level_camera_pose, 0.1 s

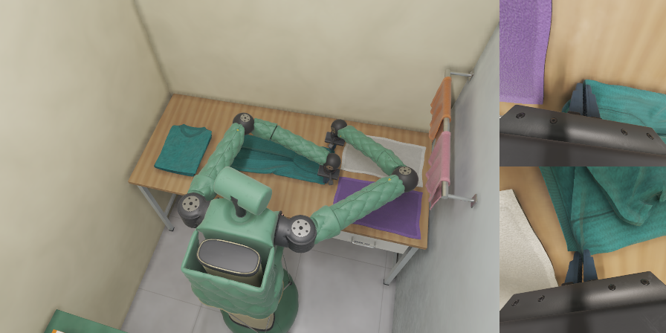R 317 1847 1276, -9 100 3, -96 -9 27, 5. L 254 1849 1055, -9 100 3, -96 -9 28, 3. Base. Camera 2698, -8 84 54, 100 10 0
R579962569491600503404491527005 L564962514491600503404491528003 B500500500

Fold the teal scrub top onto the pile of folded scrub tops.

R579957569492600503404492527000 L563957514492600503404491528002
